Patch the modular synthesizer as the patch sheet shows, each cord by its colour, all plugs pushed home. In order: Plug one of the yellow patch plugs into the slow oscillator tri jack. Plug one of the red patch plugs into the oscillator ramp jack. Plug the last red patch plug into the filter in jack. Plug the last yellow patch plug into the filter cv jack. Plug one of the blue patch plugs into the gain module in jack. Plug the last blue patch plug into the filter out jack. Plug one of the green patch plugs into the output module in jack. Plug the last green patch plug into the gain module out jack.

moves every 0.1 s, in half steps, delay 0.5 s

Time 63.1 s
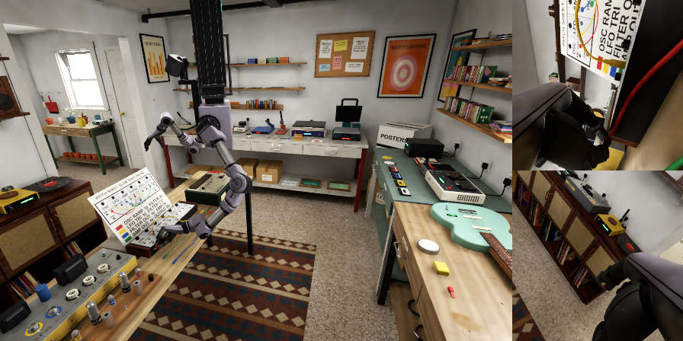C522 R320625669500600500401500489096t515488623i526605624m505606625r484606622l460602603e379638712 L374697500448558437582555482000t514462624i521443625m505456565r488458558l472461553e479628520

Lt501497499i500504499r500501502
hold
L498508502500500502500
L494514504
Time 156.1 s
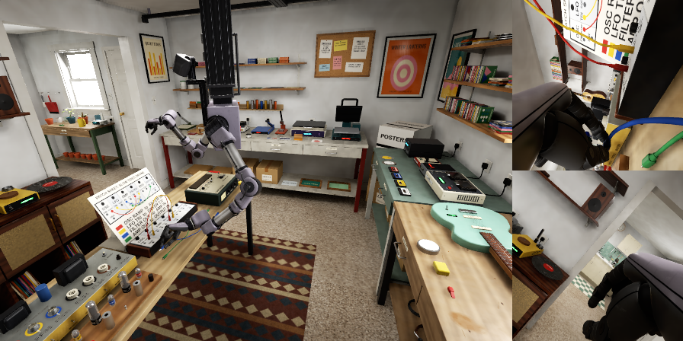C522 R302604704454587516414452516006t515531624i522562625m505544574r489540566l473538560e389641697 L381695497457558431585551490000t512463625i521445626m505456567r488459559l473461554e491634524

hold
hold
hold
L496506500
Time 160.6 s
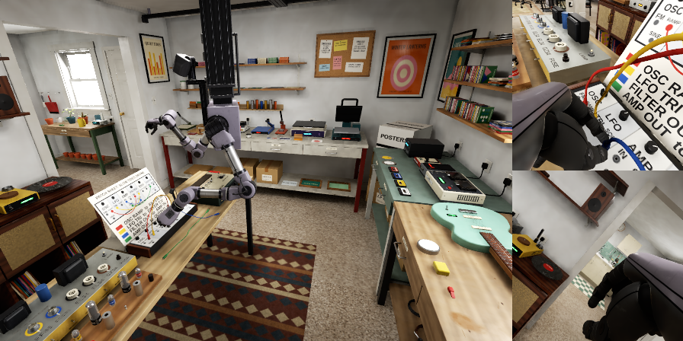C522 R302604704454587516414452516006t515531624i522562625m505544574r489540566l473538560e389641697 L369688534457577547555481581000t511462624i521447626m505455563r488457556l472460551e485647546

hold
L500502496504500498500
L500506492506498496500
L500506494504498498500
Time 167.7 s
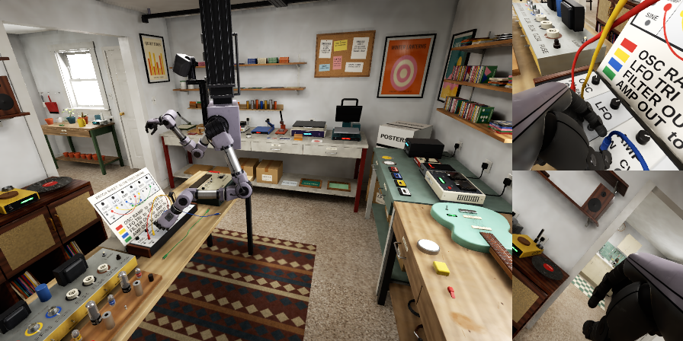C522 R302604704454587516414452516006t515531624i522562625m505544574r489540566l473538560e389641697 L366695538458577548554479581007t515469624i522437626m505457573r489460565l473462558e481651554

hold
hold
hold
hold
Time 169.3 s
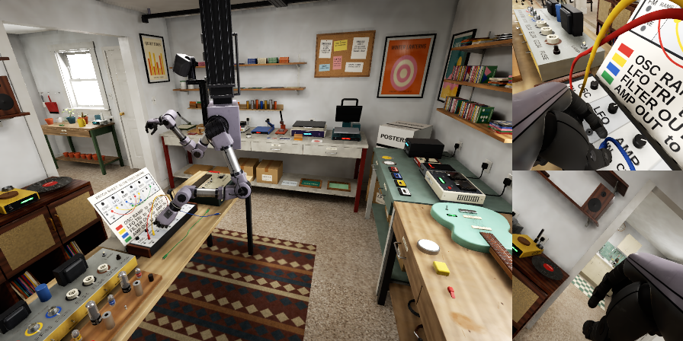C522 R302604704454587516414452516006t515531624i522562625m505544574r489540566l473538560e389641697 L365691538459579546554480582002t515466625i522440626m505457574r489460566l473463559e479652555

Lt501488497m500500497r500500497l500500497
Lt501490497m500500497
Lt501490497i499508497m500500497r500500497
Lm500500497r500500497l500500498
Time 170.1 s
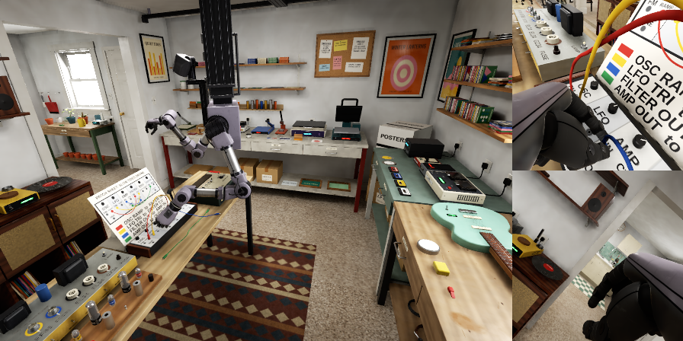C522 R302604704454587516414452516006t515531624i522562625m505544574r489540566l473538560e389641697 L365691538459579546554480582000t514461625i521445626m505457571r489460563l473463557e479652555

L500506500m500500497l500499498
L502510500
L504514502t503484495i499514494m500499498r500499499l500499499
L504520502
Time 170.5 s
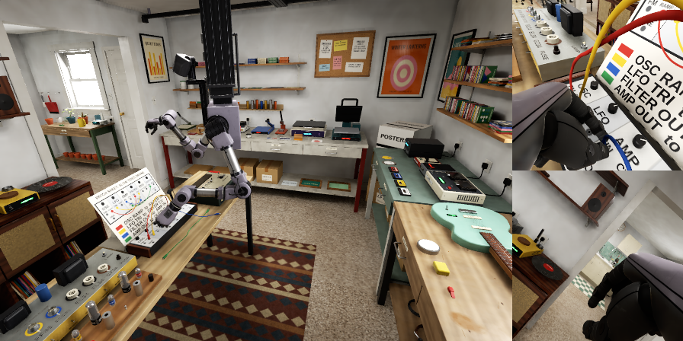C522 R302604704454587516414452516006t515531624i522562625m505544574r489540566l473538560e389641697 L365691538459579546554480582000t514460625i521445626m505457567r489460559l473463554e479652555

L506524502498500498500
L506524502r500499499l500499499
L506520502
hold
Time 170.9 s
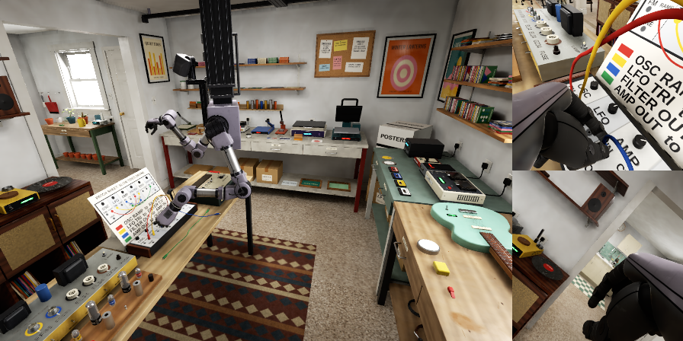C522 R301604704454587516414452516006t515531624i522562625m505544574r489540566l473538560e389641697 L365691538459578546554480582000t514461625i521446626m505456564r488459557l473461552e479652555

L506520504
hold
hold
L502510502t500491497i499507497
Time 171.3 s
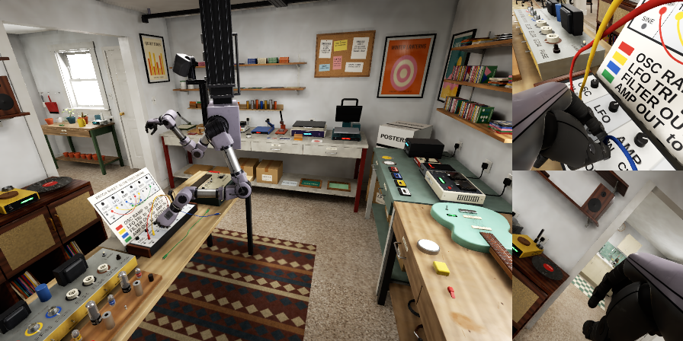C522 R301604704454587516414452516006t515531624i522562625m505544574r489540566l473538560e389641697 L366693538458578546554481582000t515462625i521447625m505456563r488458556l472460551e480651556

L500502500t500501500i500501500
L500502500i500499500
hold
L500502500t500501500i500499500
Li500499500
Lt500505500i500495500m500500501r500500501
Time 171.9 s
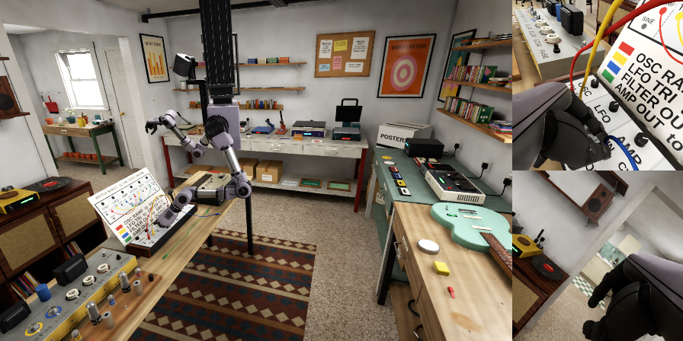C522 R301604704454587516414452516006t515531624i522562625m505544574r489540566l473538560e389641697 L366693538458578546554481582000t515462625i521446625m505456563r488457556l472460551e480652555

Lt500508499i501490500m500501505r500502505l500501504
Lt500506498i501490499m500500506r500501505l501503505
L500500500t500502499i500496500m500500506r500501505l501502506
R500496500 L502498496i500501500m500500506r500501505l500501505
R496478500500500502500 L517494483t500498500m500501505r500501505
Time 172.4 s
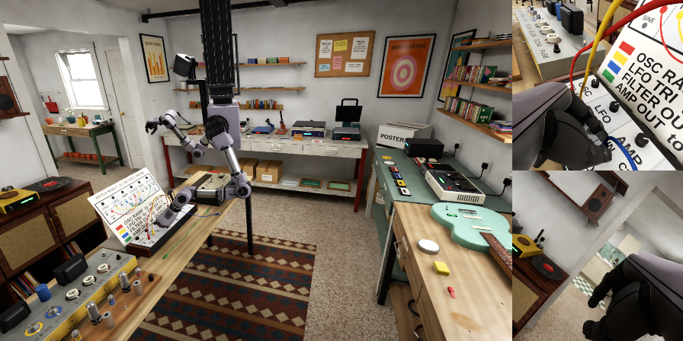C522 R302604704454587516414452516006t515531624i522562625m505544574r489540566l473538560e389641697 L366693538459579546554480582000t515465626i521444626m505456563r488457556l472460551e479652555

R492456502500498506500 L532488467i500502500l500500502
R488432501500498508500 L546480456
R486410501500498510500 L554470452
R484400499499496512500 L554460446496502502500
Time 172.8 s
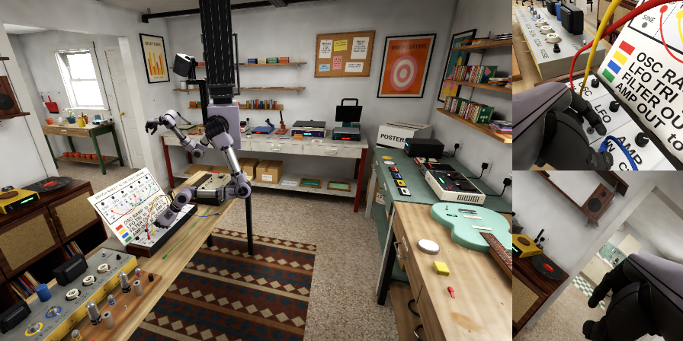C522 R302604704454587516414452516006t515531624i522562625m505544574r489540566l473538560e389641697 L366693538459579546554480582010t515471624i522435625m505456570r489459562l473463557e479652555

R484398501499496514500 L543450444492504502500
R484404503499498512500 L494432452480510505500
R484414501502498510500 L442420459466514508500
R488430503502498508500 L422412464461514510500
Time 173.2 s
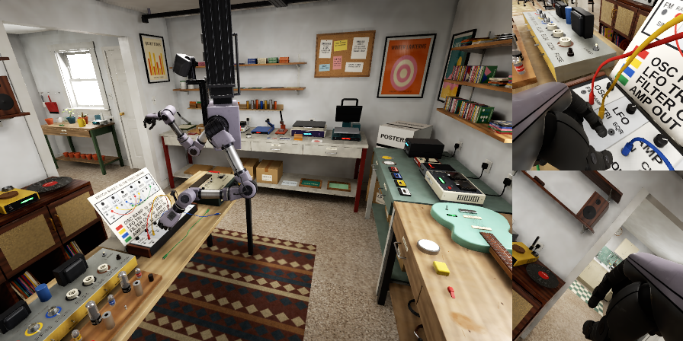C522 R299592705450585515416448516006t515531624i522562625m505544574r489540566l473538560e383636697 L374689531459579546554480582007t515469624i522438625m505457574r489460566l473462559e487646543

R492454502500498506500 L420408464460512508500
R496480500 L421408466460512504500
L421406474464512504500
R500500500 L425404477464510502500
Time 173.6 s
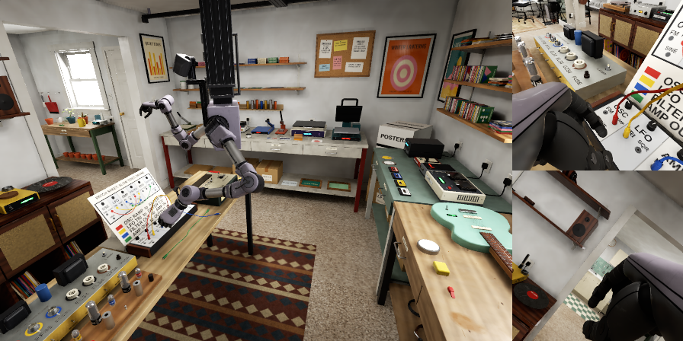C522 R295570705442580514421441514006t515531624i522562625m505544574r489540566l473538560e370623696 L377677519459583538559491581007t515469624i522438625m505457574r489460566l473463559e493623513

L427404481466510500500
L424400491466512500500
L426398493466512498500
L428396499468512499500
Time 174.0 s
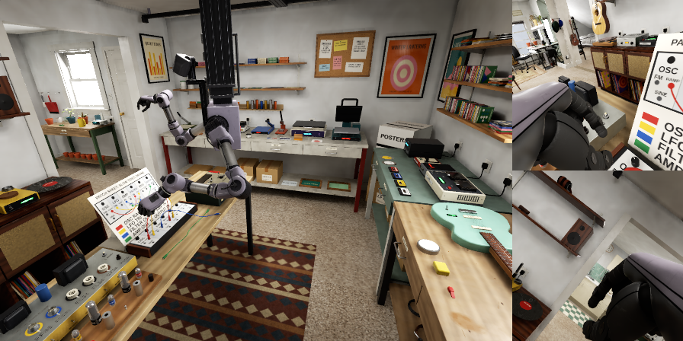C522 R294561705439578513423438513006t515531624i522562625m505544574r489540566l473538560e364616695 L359656511458589517566518573007t515469624i522438625m505457574r489460566l473463559e479626505

L430396505468512497500
L438402509470512497500
L445412514472512497500
L457432512478510497500
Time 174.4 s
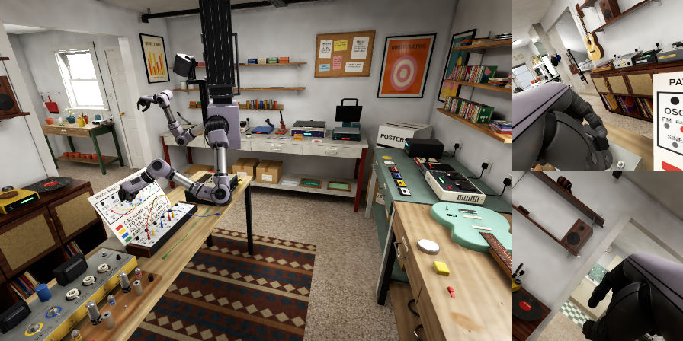C522 R294561705439578513423438513006t515531624i522562625m505544574r489540566l473538560e364616695 L343635506458591497572535560007t515469624i522438625m505457574r489460566l473463559e456639512

L471456511486508497500
L486478505492504500500
hold
hold
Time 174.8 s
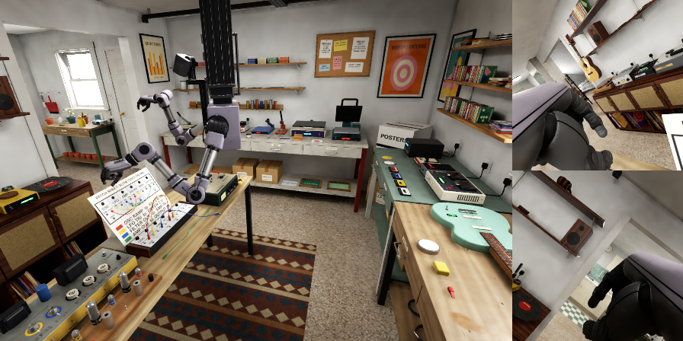C522 R294561705439578513423438513006t515531624i522562625m505544574r489540566l473538560e364616695 L328612507459589481578545543007t515469624i522438625m505457574r489460566l473463559e422644527

L500502500500500500500
B499501501
B496503510
B490506525
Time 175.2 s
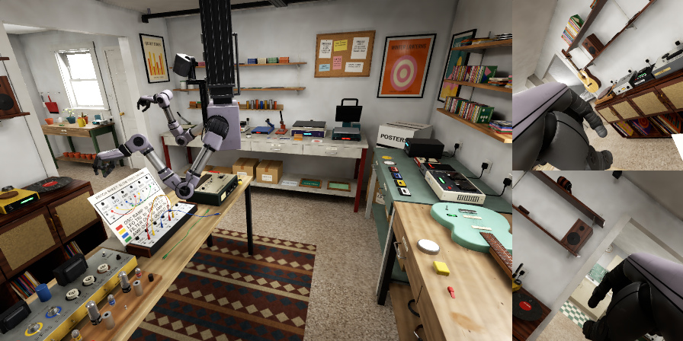C522 R294561705439578513423438513006t515531624i522562625m505544574r489540566l473538560e364616695 L323604508460588474581547535007t515469624i522438625m505457574r489460566l473463559e406640536

B484510541
B479514554
B475515562
B474515565
B474515565
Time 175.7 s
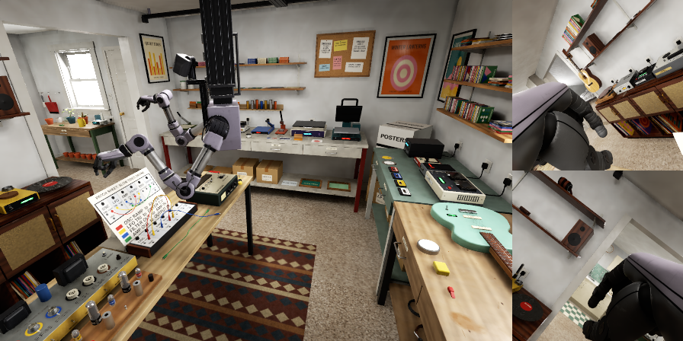C522 R293561703439578512423438512006t515531624i522562625m505544574r489540566l473538560e364616694 L325604507460588474580548536007t515469624i522438625m505457574r489460566l473463559e408641535

B478514556
B483511545
B489507530
B495503514
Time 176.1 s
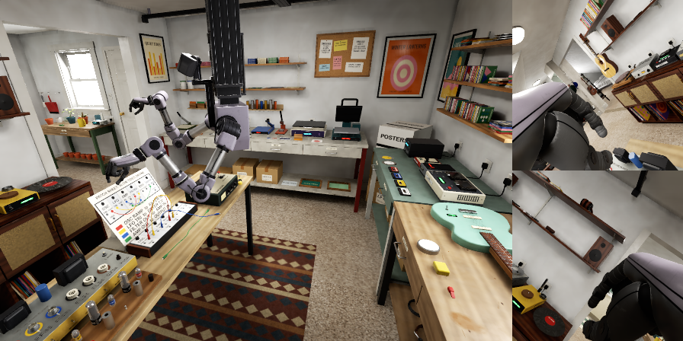C522 R292561673438578503422438500006t515531624i522562625m505544574r489540566l473538560e364616675 L353604484464588468574548548007t515469624i522438625m505457574r489460566l473463559e431641525

B497504510
B495509521
B490515538
B485520553
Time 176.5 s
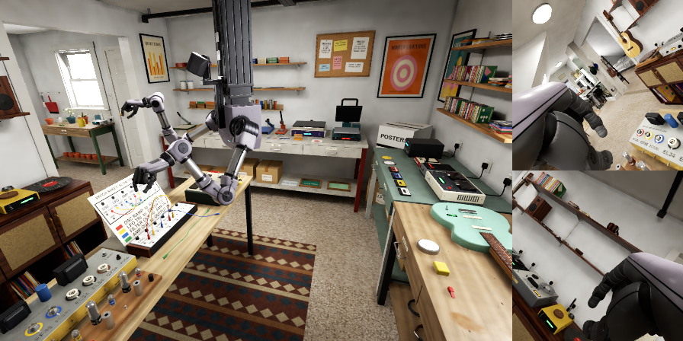C522 R297562640439579492423438486006t515531624i522562625m505544574r489540566l473538560e367616654 L390604464470588462564548560007t515469624i522438625m505457574r489460566l473463559e459641518

B482523561
L502500500 B480524565
B481524564
B483522558
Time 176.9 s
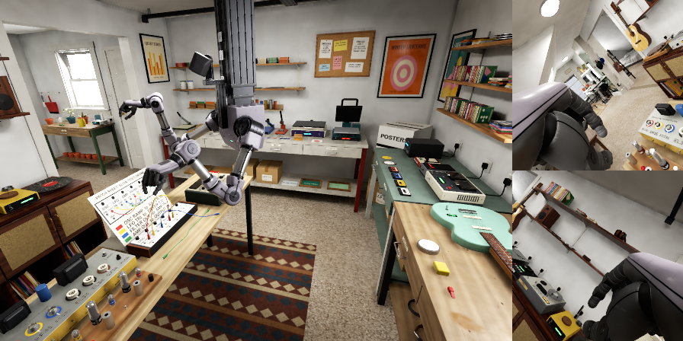C522 R299561630439578489424438482006t515531624i522562625m505544574r489540566l473538560e368616647 L401604459472588461561548563007t515469624i522438625m505457574r489460566l473463559e467641517

B487517545
B492511530
B496505515
B498504510
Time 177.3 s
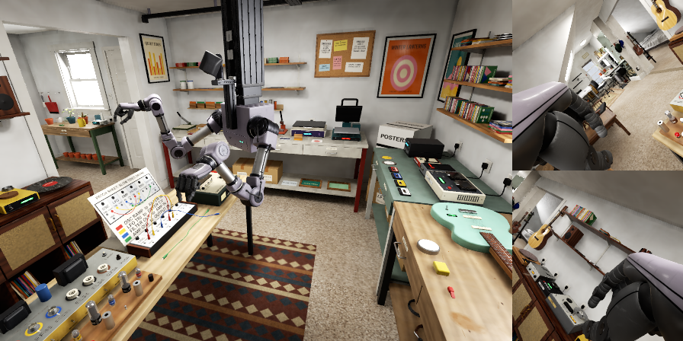C522 R310561593442578478428438469006t515531624i522562625m505544574r489540566l473538560e375616623 L441604444480588456549548573007t515469624i522438625m505457574r489460566l473463559e496641512

B498509520
B496517537
B493524552
B491529562
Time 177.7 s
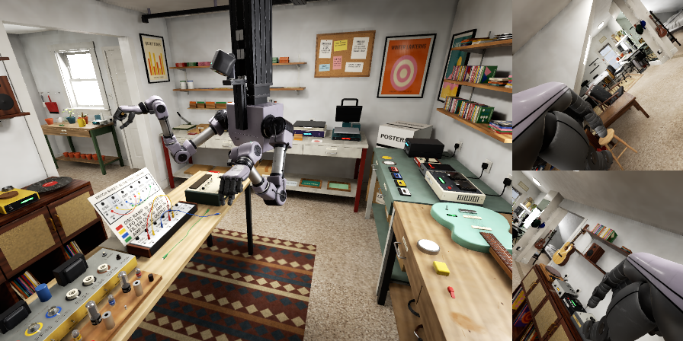C522 R324562566446578470433438459006t515531624i522562625m505544574r489540566l473538560e384616604 L476604437486588454538548579007t515469624i522438625m505457574r489460566l473463559e520641512

B490531565
B491529563
B492526557
B493522547
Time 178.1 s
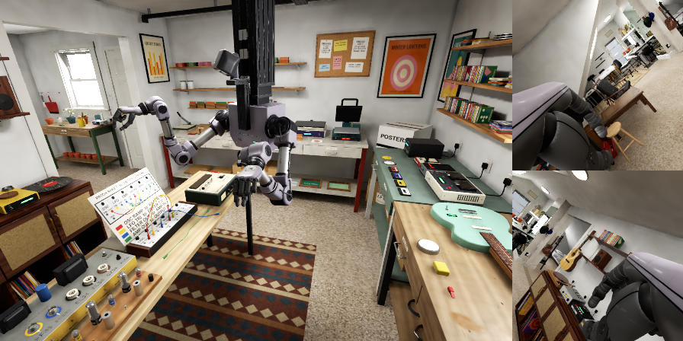C522 R331561553448578466436438455006t515531624i522562625m505544574r489540566l473538560e388616595 L490604434489588453532548582007t515469624i522438625m505457574r489460566l473463559e530641512

B496515532
B498507517
B500504510
B501508518
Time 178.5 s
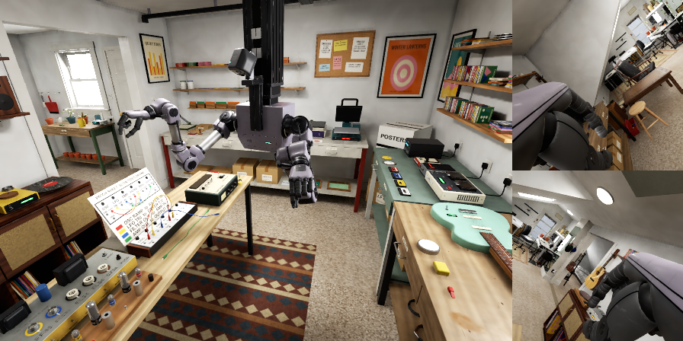C522 R357561516455578457446438443006t515531624i522562625m505544574r489540566l473538560e405616569 L537604430499588452516548586007t515469624i522438625m505457574r489460566l473463559e561641515

B501517535
B501525552
B501530561
B502532565
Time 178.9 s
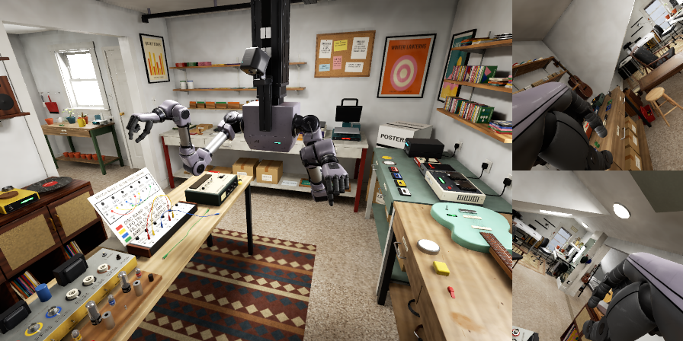C522 R375561498460578453452438438006t515531624i522562625m505544574r489540566l473538560e417616556 L563604432504588452507548588007t515469624i522438625m505457574r489460566l473463559e577641519

B502531563
B501528558
B501522546
B501515532
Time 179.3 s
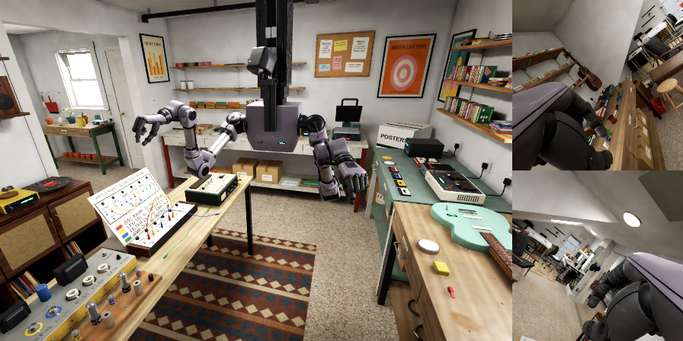C522 R391561482465578449459438433006t515531624i522562625m505544574r489540566l473538560e427616543 L584604435509588453498548588007t515469624i522438625m505457574r489460566l473463559e591641522

B501507515
B501504510
B504508520
B508516537
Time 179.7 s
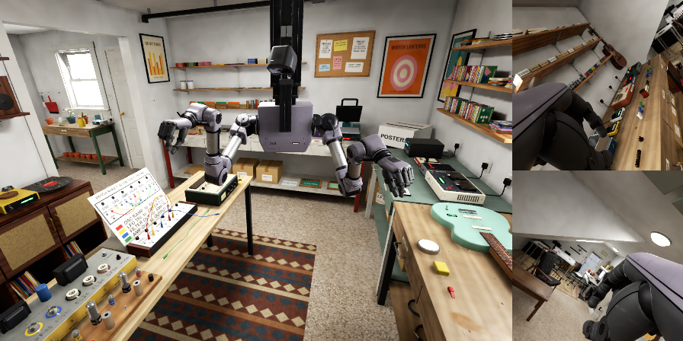C522 R429561453475578443472438427006t515531624i522562625m505544574r489540566l473538560e453616521 L628604444517588455481548586007t515469624i522438625m505457574r489460566l473463559e617641532

B510524553
B512528561
B513530566
B512529565
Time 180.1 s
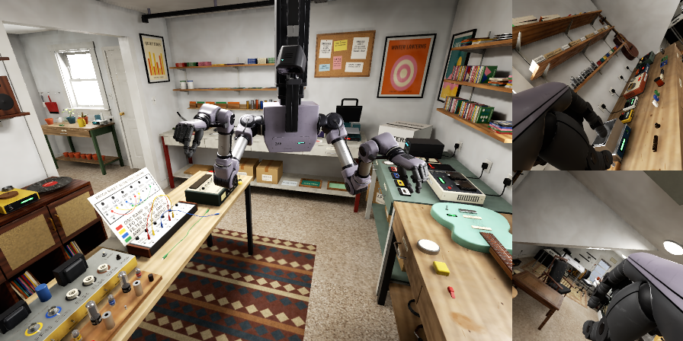C522 R443561445479578441478438425006t515531624i522562625m505544574r489540566l473538560e462616514 L642604450520588457475547584007t515469624i522438625m505457574r489460566l473463559e626641536

B510526557
B509520546
B506513531
B502506514
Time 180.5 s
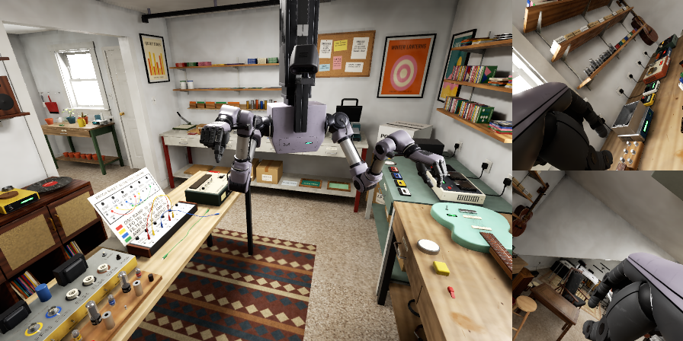C522 R475561428488578439489438422006t515531624i522562625m505544574r489540566l473538560e483616499 L671604462526588460463548580007t515469624i522438625m505457574r489460566l473463559e642641544

hold
hold
hold
hold
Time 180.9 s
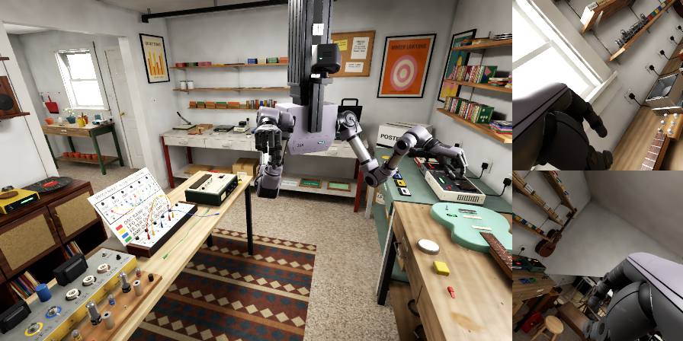C522 R516561414499578438502438422006t515531624i522562625m505544574r489540566l473538560e513616485 L704604481533588465450548572007t515469624i522438625m505457574r489460566l473463559e661641557

hold
R492520508506500498500t500498500i500501500
R483544515512502499500
R473568525518502497500i500501500
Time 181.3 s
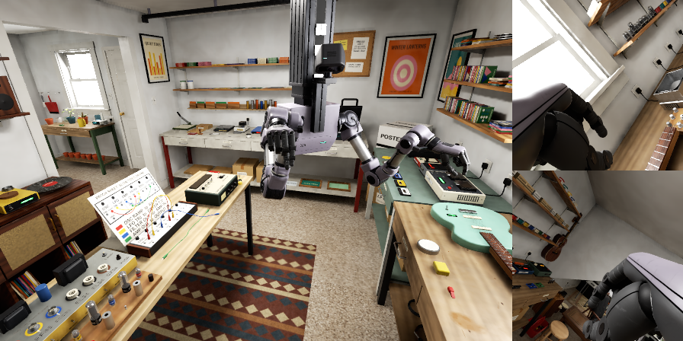C522 R522561413500578438504438422006t515531624i522562625m505544574r489540566l473538560e516616484 L707604484534588466448548571007t515469624i522438625m505457574r489460566l473463559e663641560

R467586531524502495500i500501500
R462598536530502497500
R466602541534502500500
R468602545536504500500
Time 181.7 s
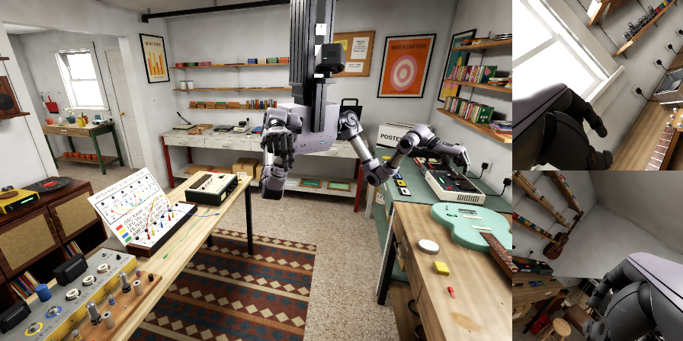C522 R521564414501580440504440420008t515530624i522563625m505544574r489540566l473538560e515617485 L707604484534588466448548571007t515469624i522438625m505457574r489460566l473463559e662641559

R468602547540506500500
R470602547542506500500
R470604545544506500500
R466606547546508498500
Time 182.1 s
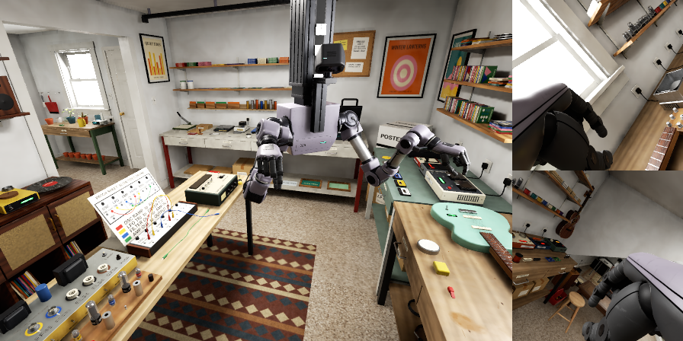C522 R513585422501590457501457410009t515529624i522564625m505544574r489540566l473538560e497624493 L707604484534588466448547571007t515469624i522438625m505457574r489460566l473463559e663641559

R466602545548512498500
R462604546550514498500
R462604548548516496500
R458598552548520496500
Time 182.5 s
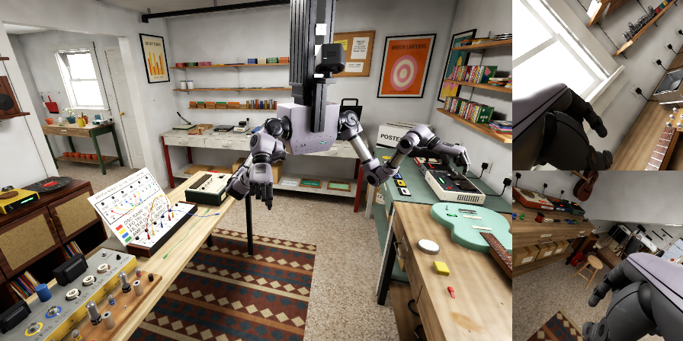C522 R507608433500599486497486401009t515529624i522564625m505544574r489540566l473538560e477626506 L707604484534588466448547571007t515469624i522438625m505457574r489460566l473463559e663641560

R458596554548524496500
R457592556544526496500
R455588560542528496500
R455580564542530498500
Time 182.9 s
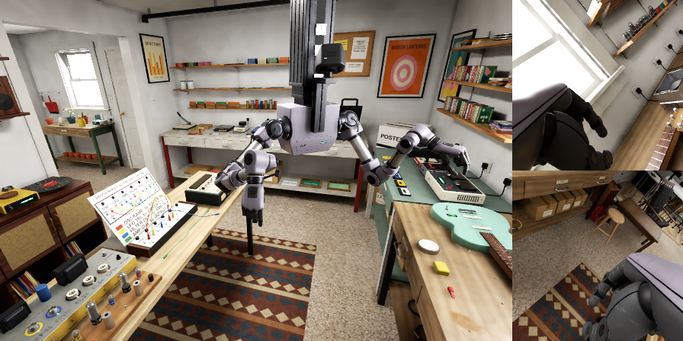C522 R499631445502598522487522403009t515529624i522564625m505544574r489540566l473538560e463622516 L708604484534588466448548571007t515469624i522438625m505457574r489460566l473463559e663641559

R457578568542532500500
R457572572540534504500
R454568578540536506500
R454562580538536508500
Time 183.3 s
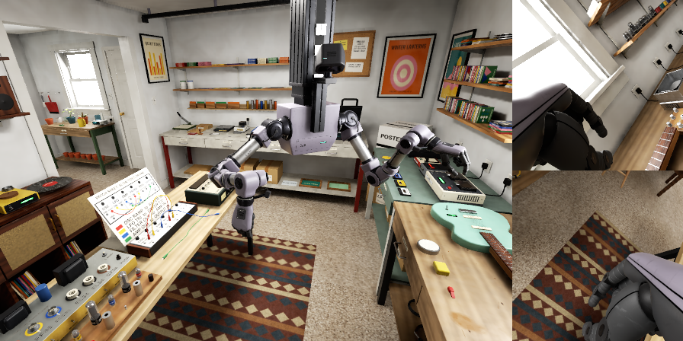C522 R490652459512584553472554421009t515529624i522564625m505544574r489540566l473538560e455618524 L707604484534588466448547571007t515469624i522438625m505457574r489460566l473463559e663641559

R456558582536536512500
R458552584533536514500
R456548586533536516500
R456542588533536520500
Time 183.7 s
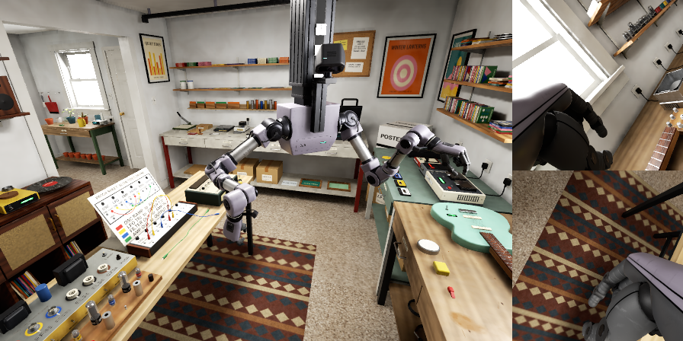C522 R481668475528564572455575451009t515529624i522564625m505544574r489540566l473538560e450615530 L708604484534588466448547571007t515469624i522438625m505457574r489460566l473463559e663641559

R458538588533534522500
R458536590533534524500
R460532588531534525500
R458528590529534527500
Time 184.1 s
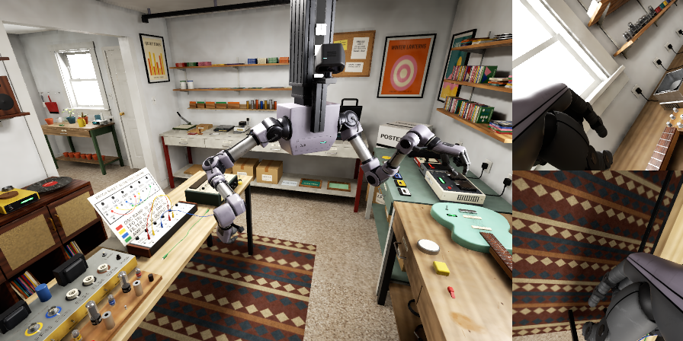C522 R472680494545546576439578488009t515529624i522564625m505544574r489540566l473538560e446612537 L708604484534588466448547571007t515469624i522438625m505457574r489460566l473463559e663641559

R458524588527532527500
R456522590529532529500
R458522590527534529500
R460520590527534531500
